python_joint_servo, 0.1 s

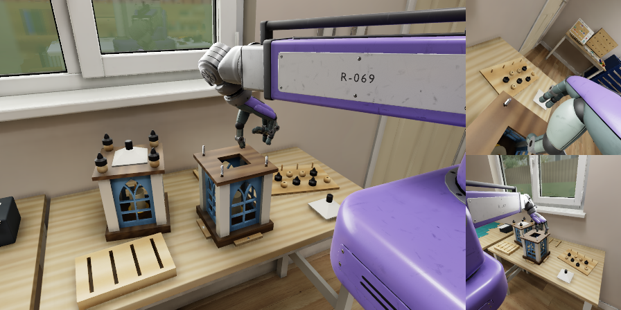R joints -22 85 40 -34 -97 109, 553 91 239, 1 2 -100, 5 -100 -2, 57, tips 15 11 122, 24 84 123, 6 83 123, -9 30 77, -18 32 69. Torso joints 708. Base. Camera -79 421 550, 82 -35 -44, -39 -92 1
arm.servo_j([-0.390, 1.483, 0.040, -0.596, -1.685, 1.905])
arm.gripper.move(0.057)
arm.move_thumb(0.015, 0.011, 0.122)
arm.move_index(0.024, 0.084, 0.123)
arm.move_middle(0.006, 0.083, 0.123)
arm.move_ring(-0.009, 0.030, 0.077)
arm.move_little(-0.018, 0.032, 0.069)
torso.move(0.708)
base.move(0.000, 0.000, 0.000)

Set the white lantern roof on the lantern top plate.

arm.servo_j([-0.389, 1.486, 0.040, -0.597, -1.688, 1.903])
arm.move_index(0.024, 0.083, 0.123)
arm.move_ring(-0.009, 0.031, 0.078)
arm.move_little(-0.018, 0.032, 0.071)
